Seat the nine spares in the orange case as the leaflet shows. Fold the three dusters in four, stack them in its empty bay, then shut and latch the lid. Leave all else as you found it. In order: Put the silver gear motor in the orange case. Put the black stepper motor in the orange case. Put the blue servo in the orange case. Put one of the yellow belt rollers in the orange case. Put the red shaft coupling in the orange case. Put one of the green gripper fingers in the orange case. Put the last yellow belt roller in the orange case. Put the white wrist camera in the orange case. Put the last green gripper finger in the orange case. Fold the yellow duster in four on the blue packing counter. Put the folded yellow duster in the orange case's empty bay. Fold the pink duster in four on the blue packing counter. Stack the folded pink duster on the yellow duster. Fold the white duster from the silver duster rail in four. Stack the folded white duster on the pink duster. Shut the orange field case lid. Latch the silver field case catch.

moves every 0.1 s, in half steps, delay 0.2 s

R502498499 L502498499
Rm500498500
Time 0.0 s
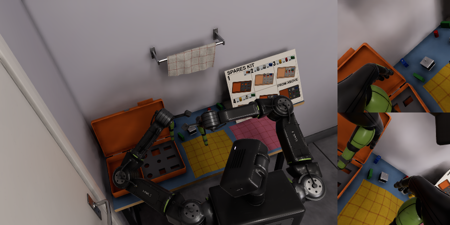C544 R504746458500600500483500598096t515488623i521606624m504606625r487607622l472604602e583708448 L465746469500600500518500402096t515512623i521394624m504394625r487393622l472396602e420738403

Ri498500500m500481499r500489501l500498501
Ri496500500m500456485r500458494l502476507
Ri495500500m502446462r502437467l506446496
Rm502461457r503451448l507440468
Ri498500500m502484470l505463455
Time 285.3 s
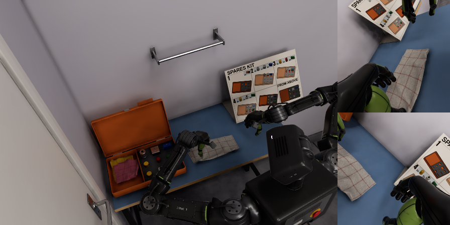C544 R566764472495600503454495588046t515517624i521577625m504577625r488578622l472580609e654718470 L502769454502600501457502410060t515491625i521416626m504416625r487415622l472413609e447751378

R555492523 L515504513501532502500
R555496523 L518510514501532502500
R556500525 L520514515501532502500
R556502525502502499500 L522516514501532502500
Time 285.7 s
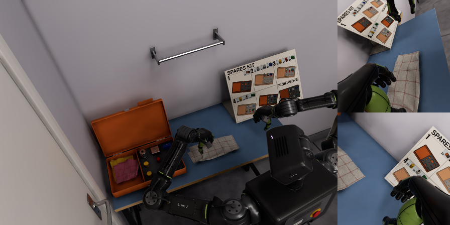C544 R579763478495600503453495588046t515517624i521577625m504577625r488578622l472580609e668724463 L506770458501600502433502425060t515491625i521416626m504416625r487415622l472413609e449753384

R553500524 L522516514501532502500
R553500524 L520516515501532502500
R553500524 L520516515502532504500
R555500523 L520516515502534504500
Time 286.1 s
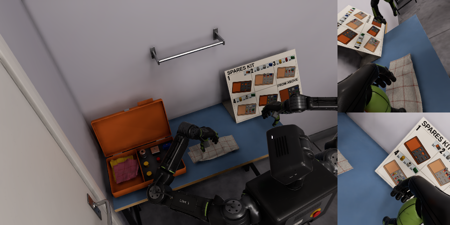C544 R591763484495600504454494589046t515517624i521577625m504577625r488578622l472580609e679730456 L510774461500600502417501444060t515491625i521416626m504416625r487415622l472413609e452755390

R552500522 L520516515501532502500
R542500518 L516512510501526502500
R530498512 L511508508503518501500
R516498506 L505502502502510499500
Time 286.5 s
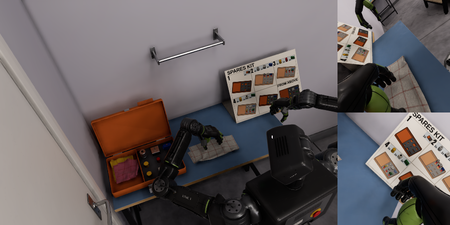C544 R602764489494600504454494589046t515517624i521577625m504577625r488578622l472580609e687736447 L515777465499600503406500465060t515491625i521416626m504416625r487415622l472413609e457757398

hold
L499498498
hold
hold
hold
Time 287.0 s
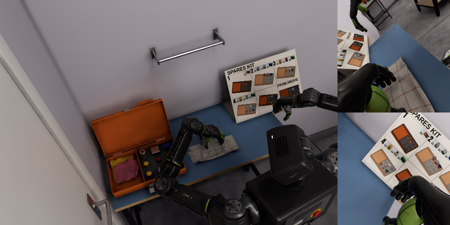C544 R605764490495600504454494589046t515517624i521577625m504577625r488578622l472580609e689738444 L516778466499600503404500471060t515491625i521416626m504416625r487415622l472413609e458758400

R496498497 L496498497
R496498495 L496498495
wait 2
R499496498
hold
